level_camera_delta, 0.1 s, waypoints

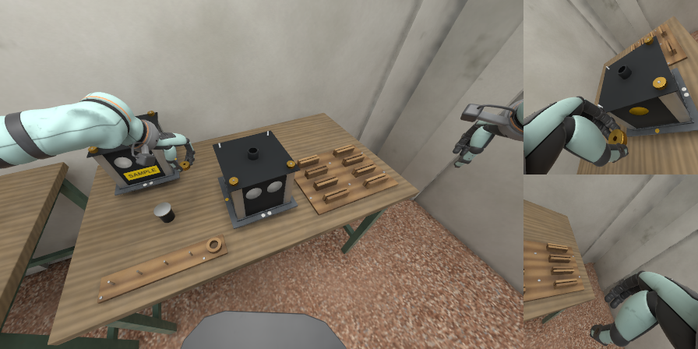R 424 275 302, -1 100 0, 60 0 80, 36, tips 12 15 104, 17 64 105, 4 64 105. L -208 346 357, -1 100 0, -53 0 -85, 16, tips 13 -23 105, 18 -53 105, 3 -51 105. Base. Head 2 42. Camera 1395, -1 74 68, 100 1 0

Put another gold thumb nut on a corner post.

R487496502500500499499t500499500i501500500m499500500 L488503501499500499485t503482495i499512496m501504498 B509482468 E501500
